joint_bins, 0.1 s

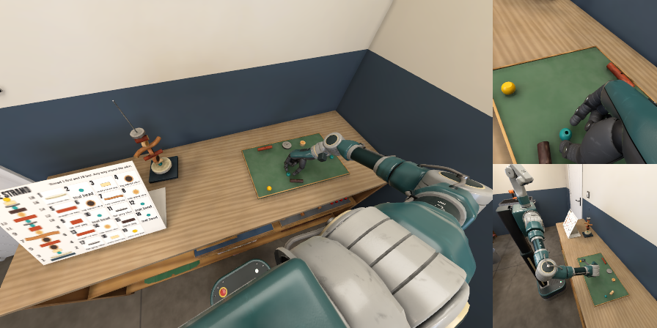R joints -17 69 -5 82 119 -52 -51, 388 -412 43, -16 34 -93, 90 45 0, 12, tips 15 28 125, 15 66 125, 7 44 75, -10 40 66, -22 39 59. Torso joints 726. Base. Head -28 55. Camera 115 -40 687, 51 -26 -82, -46 -89 0

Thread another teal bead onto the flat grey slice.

129 127 127 128 127 128 128 30 128 128 128 128 128 128 128 128 128 128 128 128 128 128 128 128 128 128 128 128 128
